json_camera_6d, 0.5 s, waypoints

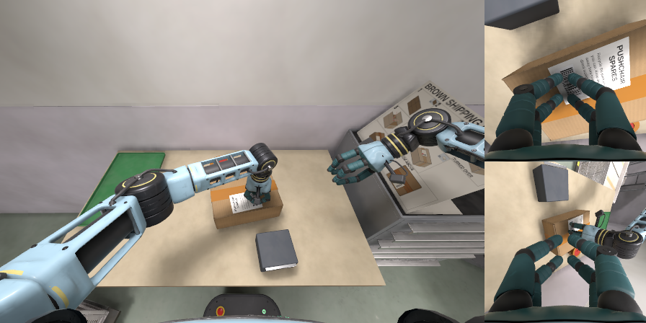R 275 39 520, -67 52 53, -74 -38 -56, 6, tips 19 -11 131, 19 11 131, -19 11 131, -19 -11 131. L 56 134 680, -1 65 76, -99 -12 9, 6, tips 19 11 131, 19 -11 131, -19 -11 132, -19 11 131. Base. Head 0 50. Camera 726, 0 -65 -76
{"right": {"position": [0.275, 0.039, 0.520], "rotation": [0.089, 0.763, -0.640, -0.736, -0.383, -0.558], "gripper": 0.006, "thumb": [0.019, -0.011, 0.131], "index": [0.019, 0.011, 0.131], "middle": [-0.019, 0.011, 0.131], "ring": [-0.019, -0.011, 0.131]}, "left": {"position": [0.056, 0.134, 0.680], "rotation": [-0.150, 0.749, -0.646, -0.989, -0.118, 0.093], "gripper": 0.006, "thumb": [0.019, 0.011, 0.131], "index": [0.019, -0.011, 0.131], "middle": [-0.019, -0.011, 0.132], "ring": [-0.019, 0.011, 0.131]}, "base": [0.000, 0.000, 0.000], "head": [0.000, 0.865]}

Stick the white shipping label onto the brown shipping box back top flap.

{"right": {"position": [0.273, 0.039, 0.519], "rotation": [0.089, 0.762, -0.641, -0.737, -0.383, -0.557], "gripper": 0.006, "thumb": [0.019, -0.011, 0.131], "index": [0.019, 0.011, 0.131], "middle": [-0.019, 0.011, 0.131], "ring": [-0.019, -0.012, 0.132]}, "left": {"position": [0.055, 0.140, 0.686], "rotation": [-0.151, 0.752, -0.642, -0.989, -0.116, 0.096], "gripper": 0.006, "thumb": [0.019, 0.011, 0.131], "index": [0.019, -0.011, 0.131], "middle": [-0.019, -0.011, 0.130], "ring": [-0.019, 0.011, 0.131]}, "base": [0.000, 0.000, 0.000], "head": [0.000, 0.865]}
